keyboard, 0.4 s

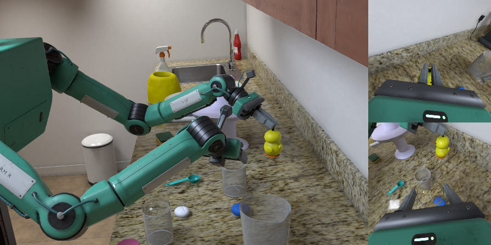R 90 512 1100, 33 64 70, 91 0 -42, 74. L 237 475 1251, 68 50 -54, -62 0 -78, 10. Base. Camera 687, -3 34 94, 100 8 0

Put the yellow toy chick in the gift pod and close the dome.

R> x10 L> a89 r12 s22 e11 x9
